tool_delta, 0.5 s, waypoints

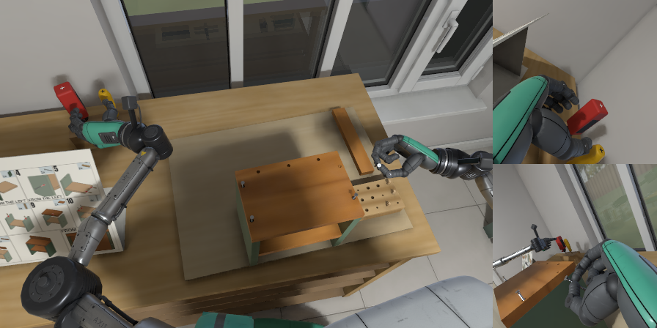R 290 653 373, -87 29 -39, -48 -34 81, 0, tips 18 38 106, 19 52 108, 7 45 64, -10 42 57, -22 41 52. L -372 646 529, -46 24 86, 88 0 47, 54, tips 15 -12 124, 21 -81 126, 4 -82 126, -13 -82 122, -28 -84 110. Base. Camera 880, 1 87 50, 100 -1 0

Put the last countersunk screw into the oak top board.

R537527507460520541501t501504498i501496498m500500500r500500500l501499501 L499500500500500500499t500500500i500500500m500500500r500500500 B500500500
